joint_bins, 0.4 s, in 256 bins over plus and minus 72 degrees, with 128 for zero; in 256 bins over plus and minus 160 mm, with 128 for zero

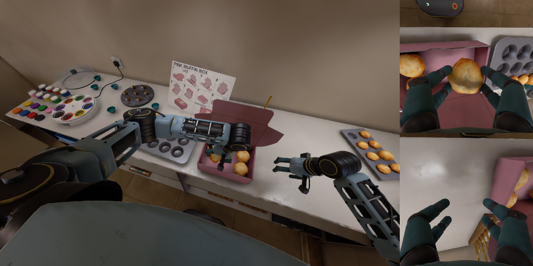R joints 3 52 -17 118 51 -80 -56, 429 -266 125, 24 17 -96, 0 99 17, 58, tips 18 -37 131, 19 37 131, -19 37 131, -19 -37 131. L joints 61 15 -86 101 52 -106 -8, 395 31 151, 14 26 -96, 0 97 26, 48, tips 18 32 131, 19 -32 131, -19 -32 131, -19 32 131. Torso joints 884. Base. Head 18 55. Camera 122 20 694, 54 18 -82, 31 -95 0

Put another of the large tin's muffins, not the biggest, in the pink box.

128 128 128 128 128 128 128 132 128 128 128 128 128 128 128 128 128 128 128 128 125 129 125 124 124 134 126 104 128 128 128 128 128 128 128 128 128 128 128 128 128 128 128 128 128 128
